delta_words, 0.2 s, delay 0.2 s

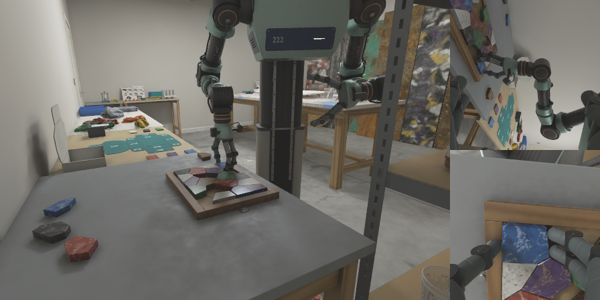R -13 291 872, 0 100 0, 56 0 -83, 54, tips 0 -36 146, 12 34 147, -12 36 147. L 284 77 837, -99 15 -4, -15 -99 3, 126, tips 0 75 145, 12 -74 147, -12 -74 147. Base. Camera 328, -1 27 96, 100 3 0

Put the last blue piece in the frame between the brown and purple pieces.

R left 11 up 29 near 19 cw 7 open 7t500496500i500505500m500502500 L right 0 B500500500
